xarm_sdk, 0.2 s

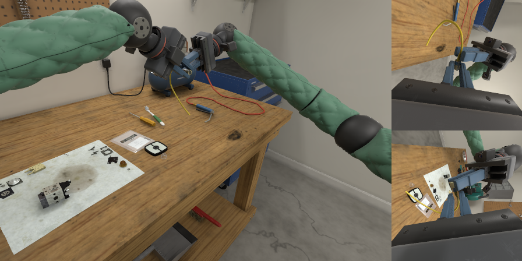R 758 295 271, -64 67 -36, -26 25 93, 14. L 726 285 272, 58 -58 -57, 40 -41 82, 14. Camera 121 306 430, 86 -8 -50, -6 -100 6
right.set_servo_cartesian([757.7, 295.3, 270.6, 111.2, 1.0, -135.8])
right.set_gripper_position(106)
left.set_servo_cartesian([725.5, 284.9, 272.1, 124.8, -0.3, 44.9])
left.set_gripper_position(107)

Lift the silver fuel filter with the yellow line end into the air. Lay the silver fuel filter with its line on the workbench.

right.set_servo_cartesian([757.9, 295.3, 270.3, 111.1, 1.1, -135.9])
right.set_gripper_position(181)
left.set_servo_cartesian([725.6, 285.1, 272.3, 124.8, -0.2, 44.8])
left.set_gripper_position(33)
